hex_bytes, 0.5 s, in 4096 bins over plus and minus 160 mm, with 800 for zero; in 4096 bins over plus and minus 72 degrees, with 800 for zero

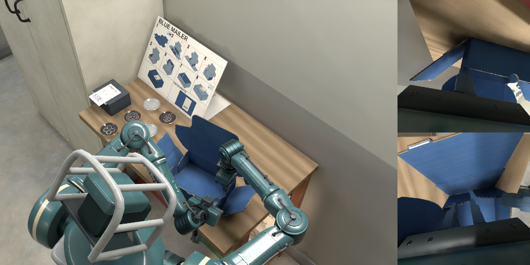R 105 1258 821, 1 100 5, -55 5 -83, 29. L 60 1251 747, 46 58 68, -83 1 55, 0. Base. Camera 1340, 0 76 65, 100 0 0

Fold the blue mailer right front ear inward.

8068DB7D87728098037D27EB7FD84C8017E07FFFF3800800800
